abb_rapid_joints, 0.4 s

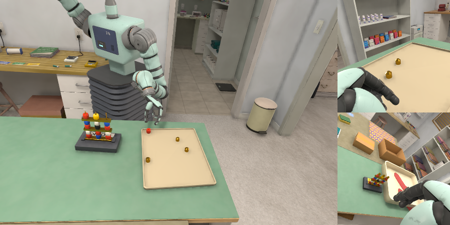R joints 150 47 -85 89 -108 111 -142, 405 4 474, 0 0 -100, 100 0 0, 81, tips 13 -10 103, 18 89 104, 3 90 105. L joints -7 16 29 138 24 -115 133, 322 516 47, 62 18 -77, 28 -96 0, 18, tips 12 -18 105, 13 -60 106, 5 -36 62. Torso joints 238. Base. Camera 882 935 536, -73 -44 -53, -56 82 9
T_ROB_R: MoveAbsJ [150.4,46.8,-85.2,88.6,-107.9,111.5,-142.4], vmax, fine, tool0;
T_ROB_R: g_MoveTo 80.6;
T_ROB_R: Set_thumb [12.6,-10.3,103.3];
T_ROB_R: Set_index [17.8,89.0,104.3];
T_ROB_R: Set_middle [3.4,89.6,105.3];
T_ROB_L: MoveAbsJ [-6.6,16.2,28.6,138.3,24.1,-114.8,132.5], vmax, fine, tool0;
T_ROB_L: g_MoveTo 17.6;
T_ROB_L: Set_thumb [12.2,-18.1,105.0];
T_ROB_L: Set_index [12.8,-60.4,105.7];
T_ROB_L: Set_middle [5.2,-36.2,62.4];
Set_torso [238.2];
Set_base [0.0,0.0,0.0];

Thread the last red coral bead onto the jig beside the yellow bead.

T_ROB_R: MoveAbsJ [150.5,46.9,-85.2,88.6,-107.9,111.5,-142.5], vmax, fine, tool0;
T_ROB_L: MoveAbsJ [-6.1,18.3,25.1,132.1,20.1,-109.2,134.4], vmax, fine, tool0;
T_ROB_L: g_MoveTo 13.6;
T_ROB_L: Set_thumb [13.2,-23.1,105.0];
T_ROB_L: Set_index [12.8,-56.4,105.7];
